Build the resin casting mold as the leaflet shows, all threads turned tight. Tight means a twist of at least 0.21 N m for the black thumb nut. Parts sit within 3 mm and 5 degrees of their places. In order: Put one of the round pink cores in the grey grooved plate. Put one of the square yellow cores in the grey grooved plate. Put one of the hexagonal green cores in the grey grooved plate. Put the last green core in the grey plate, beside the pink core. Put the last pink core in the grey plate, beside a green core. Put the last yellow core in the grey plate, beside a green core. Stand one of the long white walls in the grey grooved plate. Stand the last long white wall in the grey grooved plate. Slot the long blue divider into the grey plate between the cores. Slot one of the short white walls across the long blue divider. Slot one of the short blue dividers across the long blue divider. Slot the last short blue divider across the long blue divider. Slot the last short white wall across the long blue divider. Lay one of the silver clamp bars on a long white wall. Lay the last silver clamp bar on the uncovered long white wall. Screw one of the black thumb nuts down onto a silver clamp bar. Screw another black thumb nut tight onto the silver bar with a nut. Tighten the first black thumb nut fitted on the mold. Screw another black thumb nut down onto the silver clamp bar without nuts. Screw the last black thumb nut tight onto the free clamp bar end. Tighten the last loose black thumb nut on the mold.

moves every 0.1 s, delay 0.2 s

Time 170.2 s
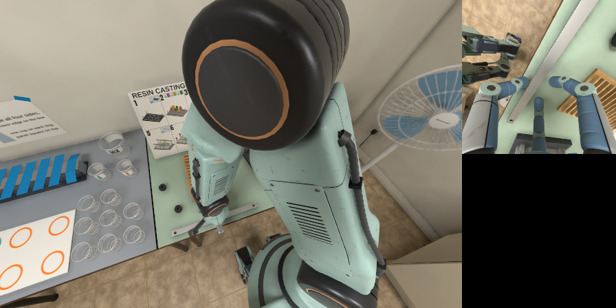C557 R487667293499600507467493594039t500472646i524514646m476513646e508520285

R495507502
R496512502
R498515502
R499513501
R500509500499500500500
hold
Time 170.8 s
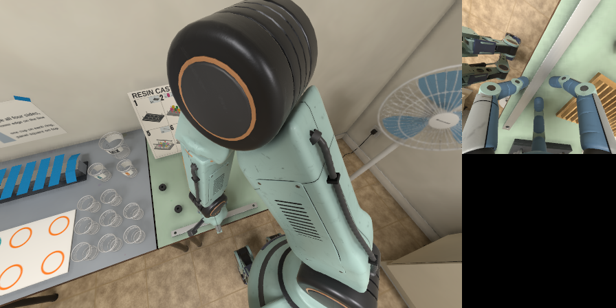C557 R485672294499600507467493594039t500472646i524514646m476513646e502525288

hold
Rt500503501i497498500m504498500
hold
Rt500503501i497498501
Rt500504500i496498500m504498500
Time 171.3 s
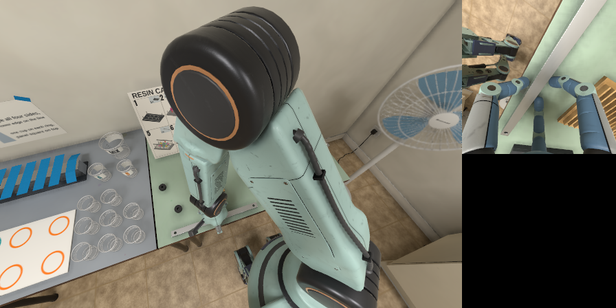C557 R485674294499600506467494594035t500474646i522513646m478512646e501526289

Rt500504500i496498500m504498500
Rt500504500i495497500m504497500
Rt500499500i496497500m504497500
Ri501500500m504497500
Rm505496499
